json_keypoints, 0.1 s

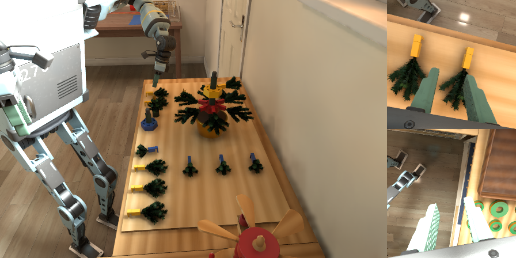R 383 -269 388, 0 1 -100, 79 -62 0, 34. L 173 457 102, -27 -18 -94, -54 84 -1, 34. Base. Camera 890 -481 700, -37 70 -61, 88 47 0
{"right": {"points": [382.7, -270.0, 508.1, 362.0, -252.6, 388.1, 404.3, -285.8, 388.0]}, "left": {"points": [205.8, 479.3, 214.9, 158.5, 480.0, 101.4, 187.6, 434.8, 101.7]}, "base": [0.0, 0.0, 0.000]}

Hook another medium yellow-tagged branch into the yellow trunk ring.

{"right": {"points": [383.0, -269.9, 507.5, 362.2, -252.6, 387.5, 404.5, -285.8, 387.4]}, "left": {"points": [172.4, 483.4, 196.8, 124.6, 485.6, 83.5, 152.6, 439.7, 83.6]}}
